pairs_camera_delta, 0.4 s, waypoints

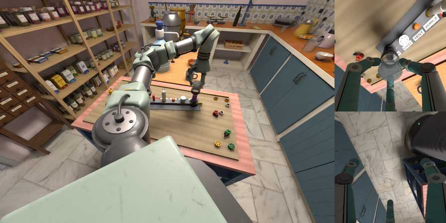R 510 375 69, 0 67 74, -48 -65 59, 142, tips 0 -82 147, 71 41 147, -71 41 147. L 176 -162 661, 0 67 74, -95 -23 21, 46, tips 0 30 146, 27 -15 146, -27 -15 146. Base. Head 61 48. Camera 571, 0 -67 -74

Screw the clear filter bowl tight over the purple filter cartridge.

R: position x=+1 y=+0 z=+1 | L: position x=+4 y=+5 z=+11 rotation rx=+0.1 ry=-0.5 rz=-0.2 grip=-15 thumb thumb_x=+0 thumb_y=-12 thumb_z=-4 index index_x=-16 index_y=+9 index_z=-6 middle middle_x=+16 middle_y=+9 middle_z=-6 | base forward=+0 left=+0 turn_left=+0.0
